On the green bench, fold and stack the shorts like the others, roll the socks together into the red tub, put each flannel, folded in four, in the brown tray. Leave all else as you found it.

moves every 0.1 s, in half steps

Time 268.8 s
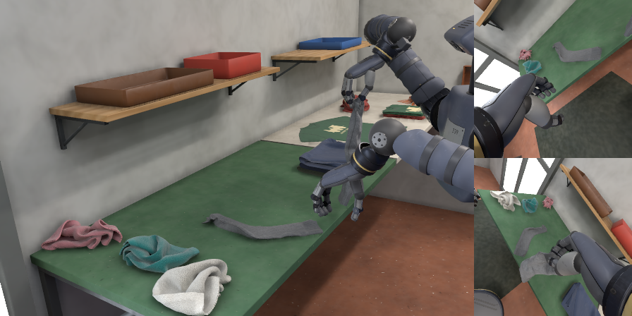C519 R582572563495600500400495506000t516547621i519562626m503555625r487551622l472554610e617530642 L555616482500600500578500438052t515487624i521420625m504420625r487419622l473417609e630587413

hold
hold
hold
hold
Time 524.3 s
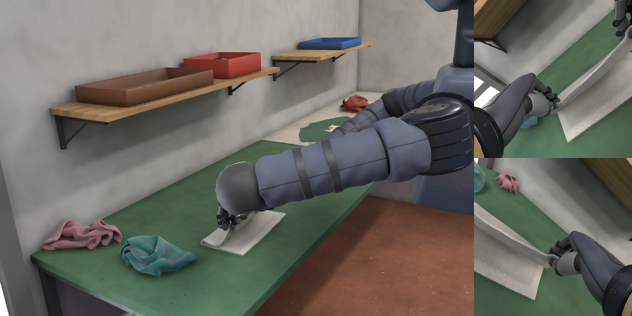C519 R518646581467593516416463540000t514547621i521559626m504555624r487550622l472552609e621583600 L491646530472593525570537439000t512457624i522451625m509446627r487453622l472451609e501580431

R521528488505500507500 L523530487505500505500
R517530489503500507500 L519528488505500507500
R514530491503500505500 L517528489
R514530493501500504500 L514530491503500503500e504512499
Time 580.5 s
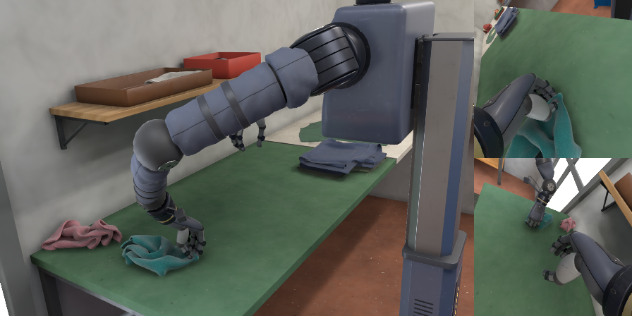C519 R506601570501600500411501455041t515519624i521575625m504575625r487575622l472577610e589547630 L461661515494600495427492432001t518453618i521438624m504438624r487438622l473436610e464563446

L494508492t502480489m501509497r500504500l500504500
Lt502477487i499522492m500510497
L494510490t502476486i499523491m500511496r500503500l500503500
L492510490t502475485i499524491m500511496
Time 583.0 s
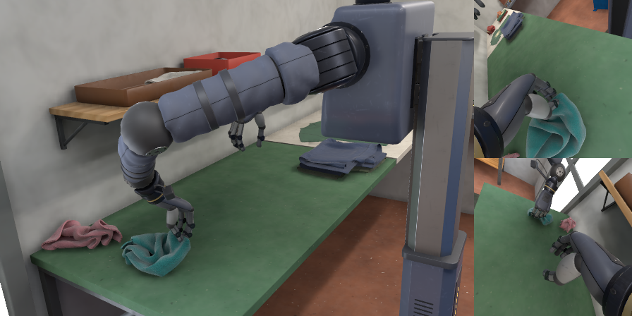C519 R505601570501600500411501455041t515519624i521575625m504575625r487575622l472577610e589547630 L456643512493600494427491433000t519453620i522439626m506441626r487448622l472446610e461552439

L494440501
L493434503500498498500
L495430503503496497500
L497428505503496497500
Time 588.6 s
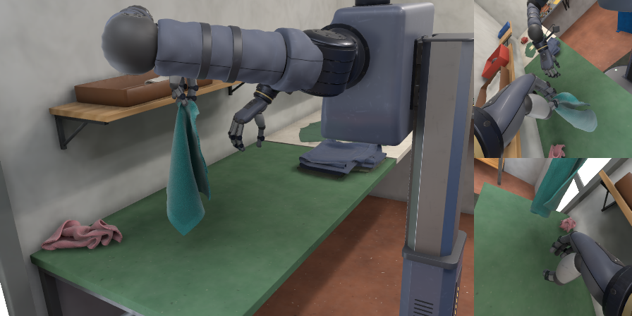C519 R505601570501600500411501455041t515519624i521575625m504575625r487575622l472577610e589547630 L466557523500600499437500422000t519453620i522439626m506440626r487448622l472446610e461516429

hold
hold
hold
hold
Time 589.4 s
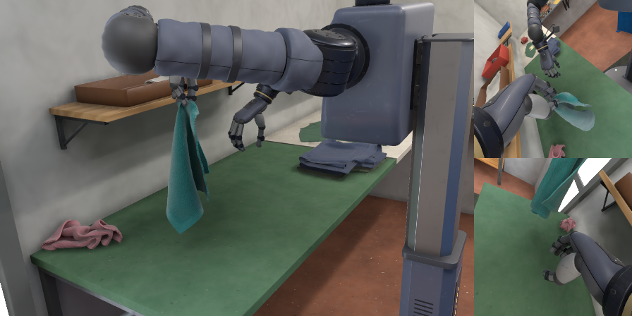C519 R505601570501600500411501455041t515519624i521575625m504575625r487575622l472577610e589547630 L466557523500600499437500422000t519453620i522439626m506440626r487448622l472446610e461516429

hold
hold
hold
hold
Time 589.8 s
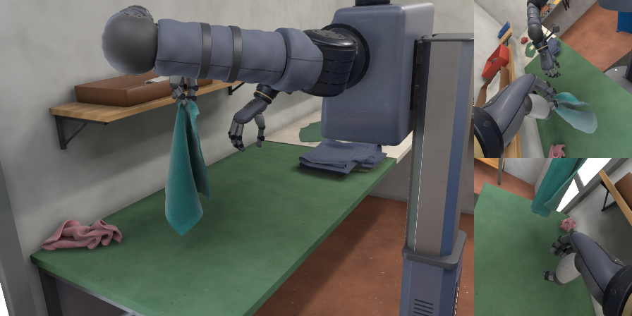C519 R505601570501600500411501455041t515519624i521575625m504575625r487575622l472577610e589547630 L466557523500600499437500422000t519453620i522439626m506440626r487448622l472446610e461516429

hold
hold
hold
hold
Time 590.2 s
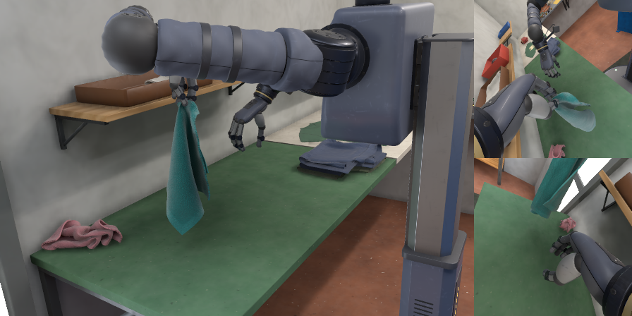C519 R505601570501600500411501455041t515519624i521575625m504575625r487575622l472577610e589547630 L466557523500600499437500422000t519453620i522439626m506440626r487448622l472446610e461516429

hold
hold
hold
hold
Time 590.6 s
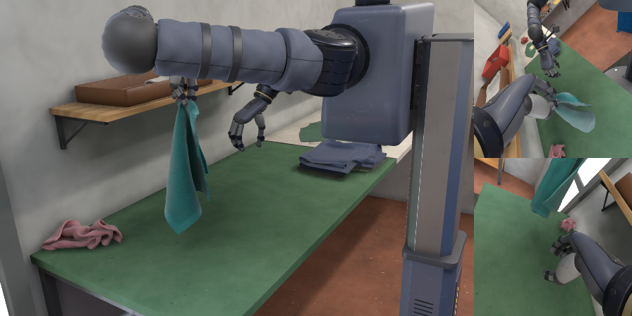C519 R505601570501600500411501455041t515519624i521575625m504575625r487575622l472577610e589547630 L466557523500600499437500422000t519453620i522439626m506440626r487448622l472446610e461516429

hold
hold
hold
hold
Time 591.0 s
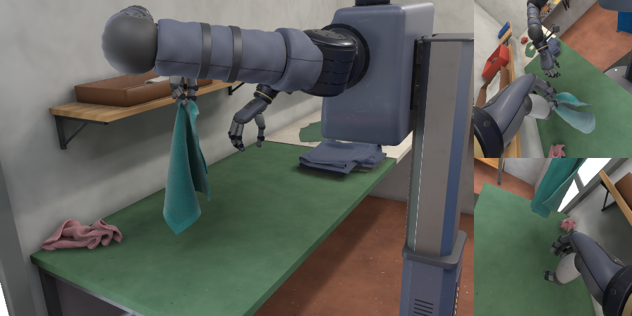C519 R505601570501600500411501455041t515519624i521575625m504575625r487575622l472577610e589547630 L466557523500600499437500422000t519453620i522439626m506440626r487448622l472446610e461516429

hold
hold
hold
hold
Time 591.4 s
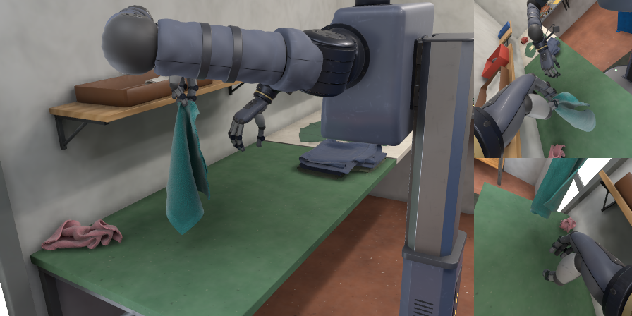C519 R505601570501600500411501455041t515519624i521575625m504575625r487575622l472577610e589547630 L466557523500600499437500422000t519453620i522439626m506440626r487448622l472446610e461516429

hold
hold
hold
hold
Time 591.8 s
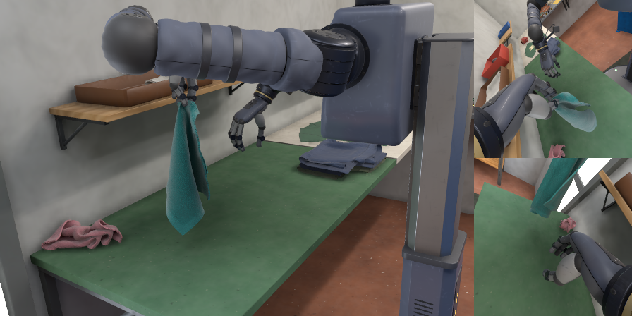C519 R505601570501600500411501455041t515519624i521575625m504575625r487575622l472577610e589547630 L466557523500600499437500422000t519453620i522439626m506440626r487448622l472446610e461516429

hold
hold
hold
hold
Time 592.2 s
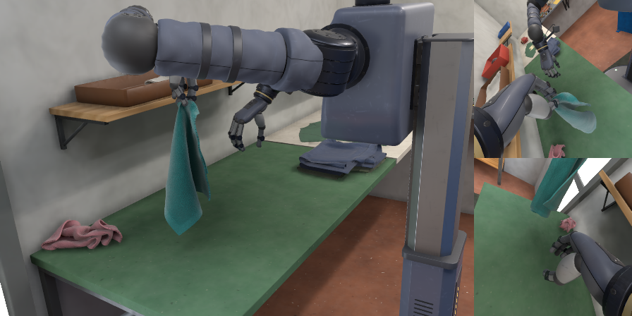C519 R505601570501600500411501455041t515519624i521575625m504575625r487575622l472577610e589547630 L466557523500600499437500422000t519453620i522439626m506440626r487448622l472446610e461516429

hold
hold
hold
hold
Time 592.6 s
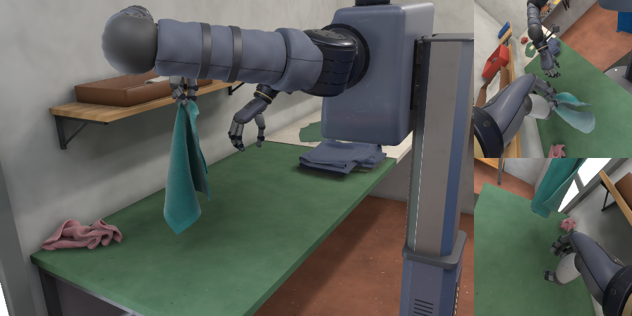C519 R505601570501600500411501455041t515519624i521575625m504575625r487575622l472577610e589547630 L466557523500600499437500422000t519453620i522439626m506440626r487448622l472446610e461516429

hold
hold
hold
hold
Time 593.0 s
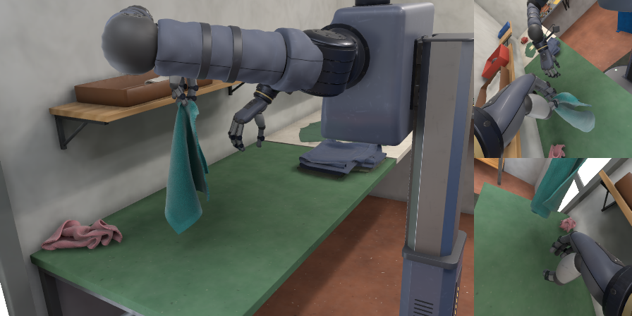C519 R505601570501600500411501455041t515519624i521575625m504575625r487575622l472577610e589547630 L466557523500600499437500422000t519453620i522439626m506440626r487448622l472446610e461516429

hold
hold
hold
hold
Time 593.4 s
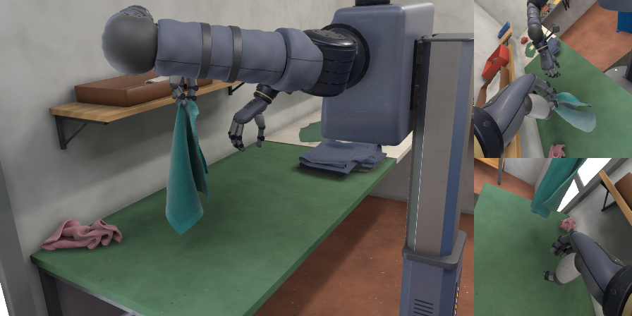C519 R505601570501600500411501455041t515519624i521575625m504575625r487575622l472577610e589547630 L466557523500600499437500422000t519453620i522439626m506440626r487448622l472446610e461516429

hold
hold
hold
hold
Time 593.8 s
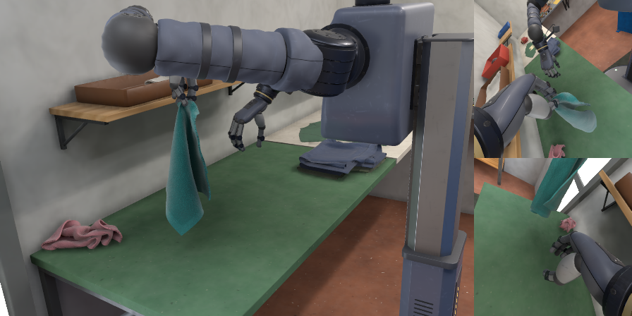C519 R505601570501600500411501455041t515519624i521575625m504575625r487575622l472577610e589547630 L466557523500600499437500422000t519453620i522439626m506440626r487448622l472446610e461516429

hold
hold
R507502506496506501500 L503500505500494502500
R515502514492514500500t500499500i500501500r500501500l500501500 L506500510500488502500
R519502517490518500500 L508500512500486500500
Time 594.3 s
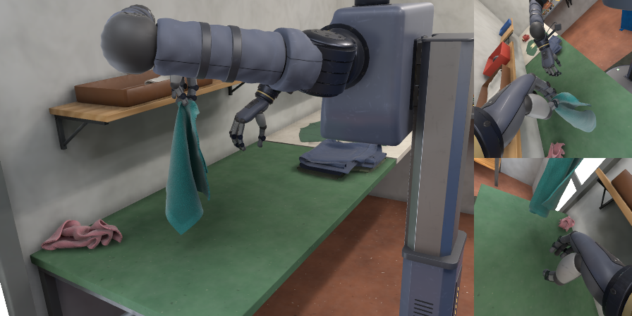C519 R506601571500600497409499460041t515519624i521575625m504575625r487576622l472577610e592547631 L466557524500600499441499419000t519453620i522439626m506440626r487448622l472446610e462515429

R519502517488518499500 L508500512500486500500
R517502514488518499500 L508498512500486500500
R517502514490520500500t500499500m500501500 L506500512502484500500
R517504514490520500500 L506500512502484500500
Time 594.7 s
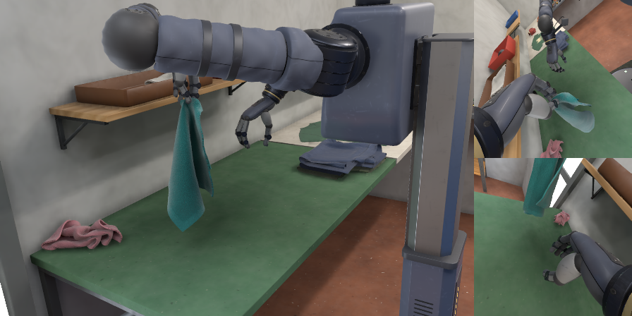C519 R510601573500599490404497471042t515518624i521576625m504575625r487576622l472578610e600547631 L468556526500600499448499414000t519453620i522439626m506440626r487448622l472446610e462514429

R517502514488520499500i500501500r500501500l500501499 L508500512500484500500
R517502514486522499500 L509498514500484500500
R515502516486524499500m500501500l500501500 L509498516500482500500e502482502
R515504514486524499500 L507500514500480500500e503478503
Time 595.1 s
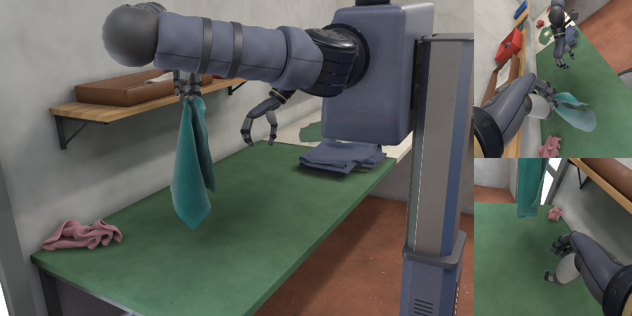C519 R514601577498598480401496489044t515518624i521576625m504576625r487577622l472579609e607546630 L469556529500600499461499408000t519453620i522439626m506440626r487448622l472446610e462512430

R514504511486524499500t500499500l500501500 L507500514502480500500
R514504511486526499500 L509500514502480500500
R512502511486528499500i500501500r500501500 L511498517500480502500
R510502508484528498500 L510500519500478502500
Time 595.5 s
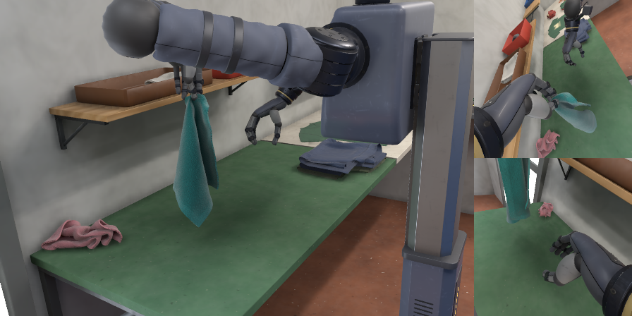C519 R516601579494595470400496509045t515517624i521577625m504577625r487577622l472580609e614545630 L471555533500600500475500403000t519453620i522439626m506440626r487448622l472446610e462509431

R508502508484526498500t500499500m500501500 L510500519500478500500
R507504506484528498500 L509500516500478500500
R505504503484528500500 L511500517500478500500
R504504501484528507500 L510498519502478500500i497528488
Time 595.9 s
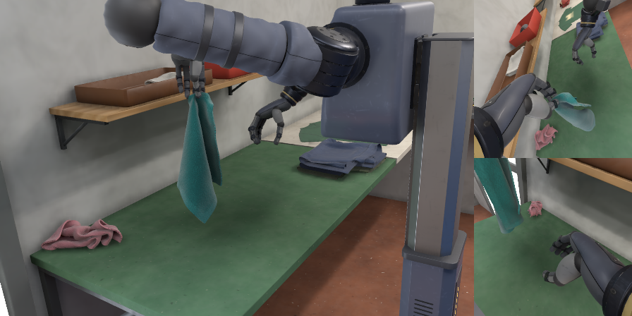C519 R518601580487591460405499530046t515516624i521577625m504578625r487578622l472580609e618546629 L473555537500600499491499400000t518453620i522439626m506440626r487448622l472446610e463505434

R502504498485528511500 L510498519502478500500e507470516
R502504498485526513500 L511500517500478500500l500501500
R501504496485526513500 L511500517500478500500t503469480i497528487m499515493
R499506494485526511500 L510500519500480500500
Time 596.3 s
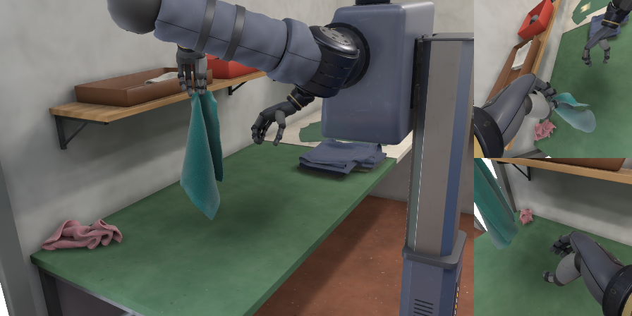C519 R517601579471584455412496548046t515516624i521577625m504578625r487578622l472580609e623547627 L475554541500600500508500400000t518454620i522440626m505440626r487448622l472446610e464500437

R495506493485526511500 L511500517500480502500
R494504492487526511500 L509500516500480502500r500501500
R496504491487524511500 L509500516500480500500
R494504488487522511500 L509500514500482500500
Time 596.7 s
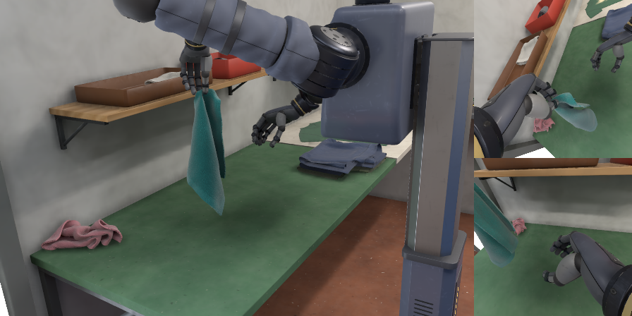C519 R516601578456577453423495564046t515516624i521577625m504578625r487578622l472580609e624552625 L477554544500600500522500403000t518454620i522440626m504441626r487449622l472447610e464496443

R492504488487522511500e493522494 L509500514500482500500
R492504488488522510500 L507502514500484500500
R490506488488520510500 L507502514500484500500t504468480
R489506485490518510500 L508502512500484500500e512476521
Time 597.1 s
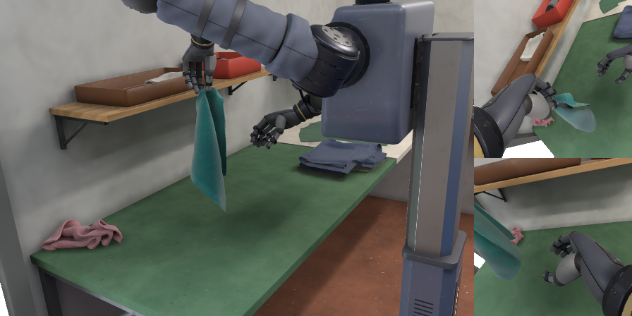C519 R514601575443568455435496576046t515516624i521577625m504578625r487578622l472580609e622559623 L479554547500600500534500406000t517454620i522440626m504441626r487449622l472447610e465493447

R491504486490518508500 L508502512500484502500
R491504486490518508500 L508500512500486502500m501516493l500501500
R489504485490518508500 L508500510500486500500
R487504485490518508500 L506500510500486500500
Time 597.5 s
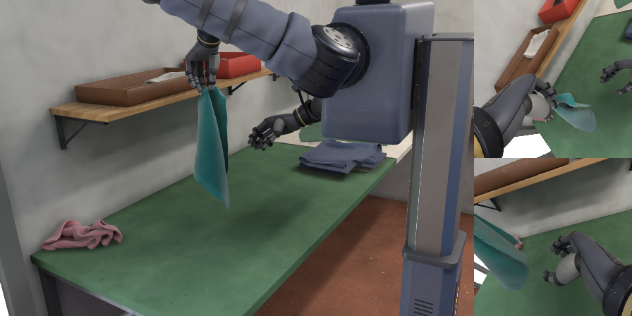C519 R511601572433561458446498584046t515516624i521577625m504578625r487578622l472580609e620567620 L480553550500600499544500410000t518453621i522440626m505440627r487449622l472447610e467489452

R489504487492516506500 L506502510500488500500i497529487m500516492
R494506492495510503500 L505502507500492500500
R497504497
Lt504467479i497529486r500501500
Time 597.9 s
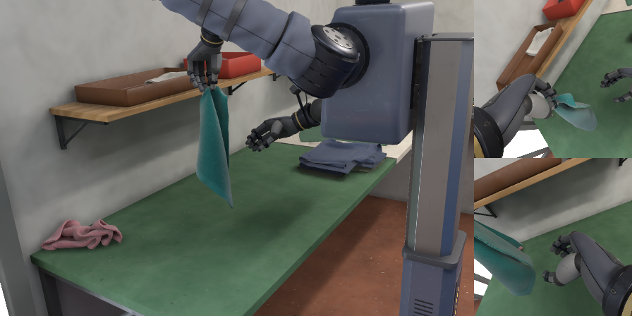C519 R509602571428558461452500588046t515516624i521577625m504578625r487578622l472580609e618573618 L481553551500600499550500413000t517454621i522440627m505441627r487449622l472447610e468488455

hold
hold
hold
Ll500501500
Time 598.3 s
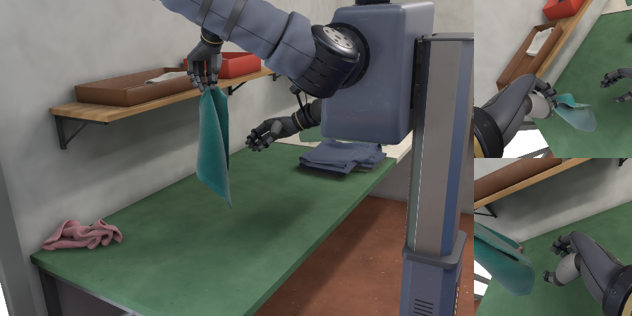C519 R509602570428558461452500588046t515516624i521577625m504578625r487578622l472580609e617573618 L481553551500600499550500413000t517454621i522440627m505441627r487450622l472447610e468488455

hold
hold
hold
hold
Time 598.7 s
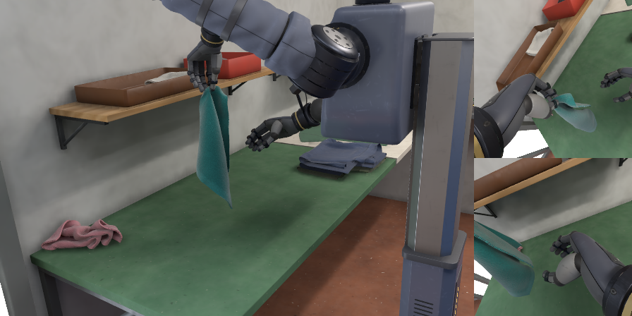C519 R509602571428558461452500588046t515516624i521577625m504578625r487578622l472580609e617573618 L481553551500600499550500413000t517454621i522440627m505441627r487450622l472448610e468488455

hold
hold
hold
hold
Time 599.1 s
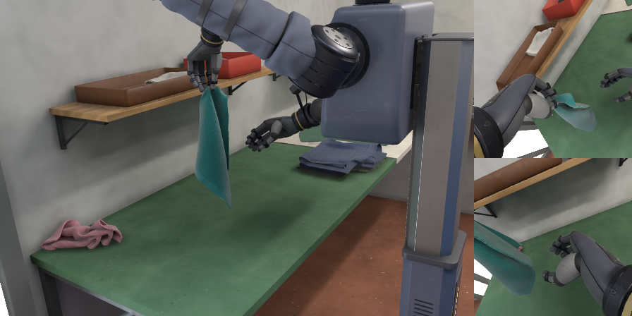C519 R509602571428558461452500588046t515516624i521577625m504578625r487578622l472580609e617573618 L481553551500600499550500413000t517454621i522440627m505441627r487450622l472448610e468488455

hold
hold
hold
hold
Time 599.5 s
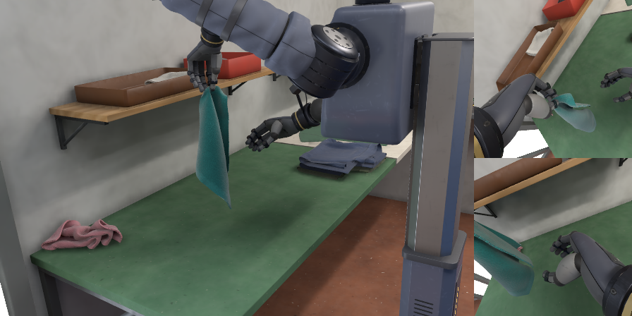C519 R509602571428558461452500588046t515516624i521577625m504578625r487578622l472580609e618573618 L481553551500600499550500413000t517454621i522440627m505441627r487450622l472448610e468488455

hold
hold
hold
hold
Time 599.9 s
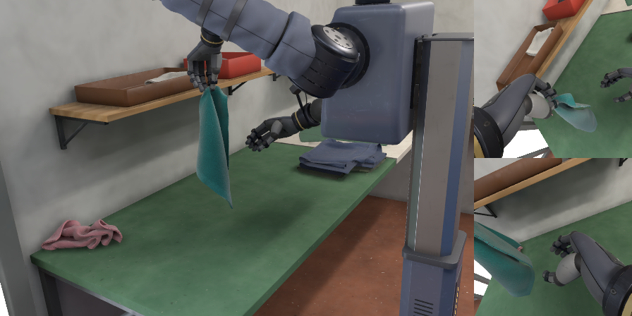C519 R509602571428558461452500588046t515516624i521577625m504578625r487578622l472580609e618573618 L481553551500600499550500413000t517454621i522440627m505441627r487450622l472448610e468488455

hold
hold
hold
R493504496r500499500
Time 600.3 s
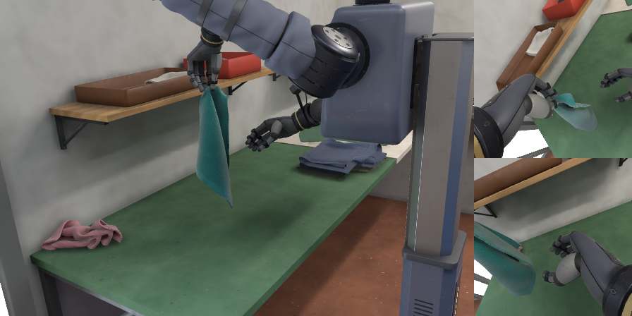C519 R509602571428558461452500588046t515516624i521577625m504578625r487578622l472580609e618573618 L481553551500600499550500413000t517454621i522440627m505441627r487450622l472448610e468488455

R483506492t501505500i500498500m500499500r500498500l500498500
R476508488t500502500m500498500
R476510488t501508499i500496500r500498500l500498500
R474512488t500501500i500498500m500497500
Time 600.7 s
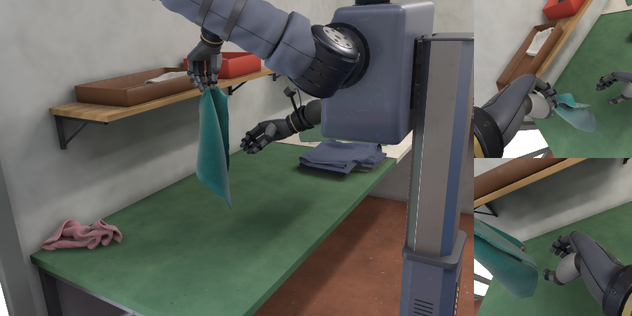C519 R504603568428558461452500588039t515521624i521574625m504576625r487576622l472578609e613577616 L481553551500600499550500413000t517454621i522440627m505441627r487450622l472448610e468488455

R474512488500500502500t500507499i500497500m500499500r500498500l500498500e470514495
R472514488t500499500i500499500m500497500
R472514488t500506500i500497500m500499500r500497500l500497500
R470516487t500499501i500499500m500497500
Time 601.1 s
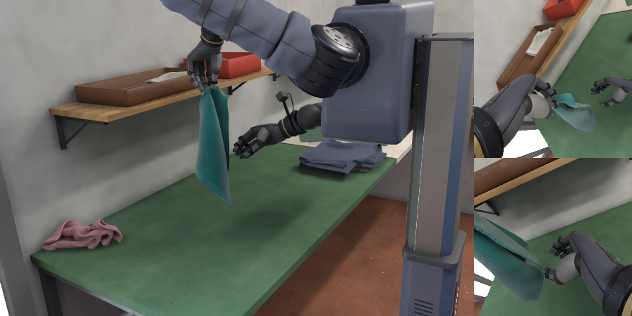C519 R499605566428557461452500588035t515523624i521572625m504574625r487574622l472576609e607581614 L481553551500600499550500413000t517454621i522440627m505441627r487450622l472448610e468488455

R469516485t500505500i500497500m500499500r500497500l500497500
R469516485t501513497i500492499m500496499
R471518485t500501500i500499500m500500501
R471518485t500495501m500499501
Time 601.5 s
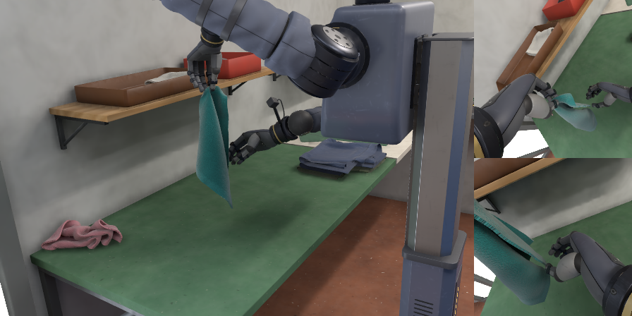C519 R491609562428557461452500588024t516531623i521568625m504572625r487571622l472573609e601586610 L481553551500600499550500413000t517454621i522440627m505441627r487450622l472448610e468488455

R472518486t499491502m500499501
R474518486
R476518487e473506492
R478518487e475504494
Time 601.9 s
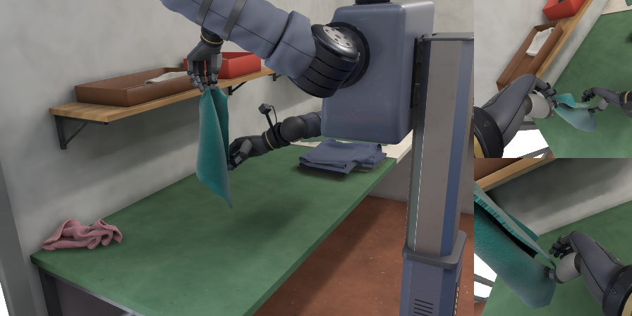C519 R486612559428557461452500588031t515524625i521570625m504570626r487571622l472573609e595590607 L481553551500600499550500413000t517454621i522440627m505441627r487450622l472448610e468488455

R480516489e479508491
R484516490
R486514491
R491510494
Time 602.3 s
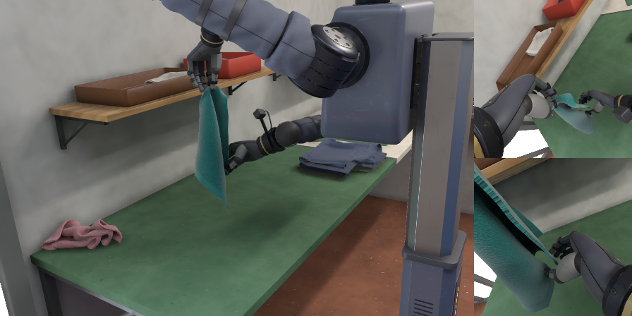C519 R482615557428557461452500588031t515524625i521570625m504570626r487571622l472573609e592592604 L481553551500600499550500413000t517454621i522440627m505441627r487450622l472448610e468488455

R497506497
hold
hold
hold
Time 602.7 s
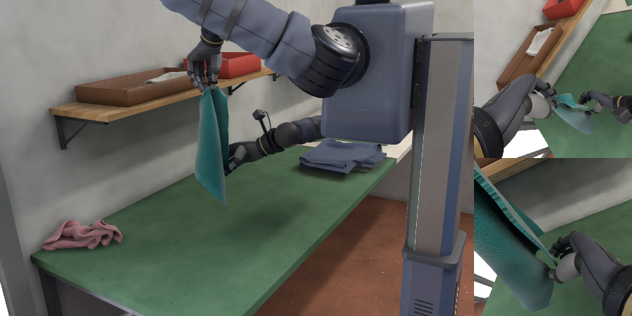C519 R482615557428557461452500588031t515524625i521570625m504570626r487571622l472573609e591592604 L481553551500600499550500413000t517454621i522440627m505441627r487450622l472448610e468488455

hold
hold
hold
hold
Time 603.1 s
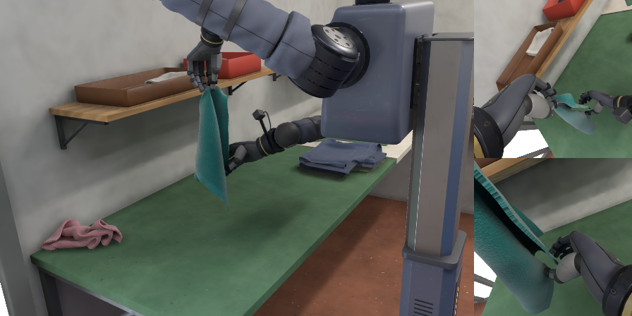C519 R482615557428557461452500588031t515524625i521570625m504570626r487571622l472573609e591592604 L481553551500600499550500413000t517454621i522440627m505441627r487450622l472448610e468488455

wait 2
Rt500502500m500499500r500495500l500495500
R500502502500498498500t501513497i500495499m500496499r500494500l500494500
Rt503528491i499487497m500492497
R500502502500500500500t505540482i499479494m500488496r500497500l500497500
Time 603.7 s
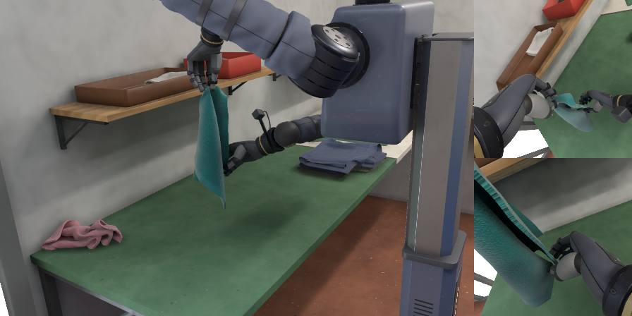C519 R482615557429558460452500587006t517542620i521562623m504564624r487565622l472568609e591592604 L481553551500600499550500413000t517454621i522440627m505441627r487450622l472448610e468488455

R500502500t504533483i499481493m500489496r500497500l500497500
Rt502518491i500487496m500493498r500496500l500496500
Rt501511495i500489497m500496500r500496500l501496500
Rt501510496r500496500l501496500
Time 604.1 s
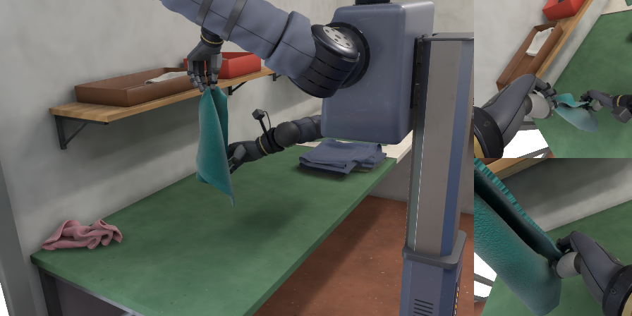C519 R482615558428557461452500588000t517548618i521562624m504559623r487562622l472564609e591592604 L481553551500600499550500413000t517454621i522440627m505441627r487450622l472448610e468488455

Rt500508497i499489497r500496500l500496500
R502502500t501513495i499487496m500495499
Rl500498500
R500502502t503524487i499480492m501491497r500498500l500498500
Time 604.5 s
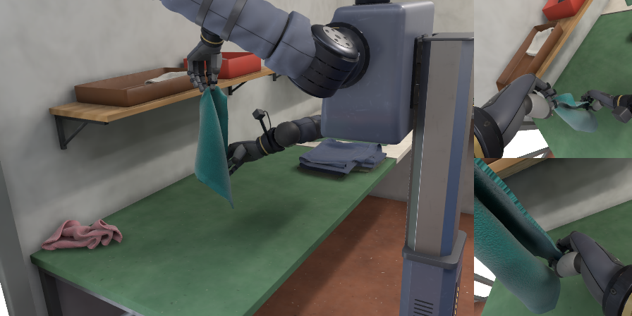C519 R482615558428557461452500588000t517548620i520562625m504558624r487558622l472560609e592592604 L481553551500600499550500413000t517454621i522440627m505441627r487450622l472448610e468488455

R500502502t503525485i499478491m501490496
Rt504527483i500476490m501490496r500498500l500498500
Rm500490496
Ri501475490r500498500
